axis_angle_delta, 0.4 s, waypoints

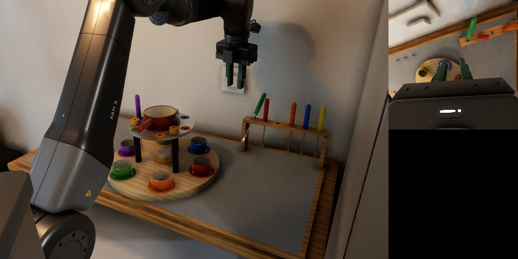R 506 -475 247, 14 -8 -99, -80 -60 -7, 28. Base. Camera -337 -146 511, 88 -21 -42, -23 -97 -1

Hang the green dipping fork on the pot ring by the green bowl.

position: -0.2 -9.3 -1.3; rotation: 0.31 -0.06 -0.95 4.0
base: 0.0 0.0 0.0
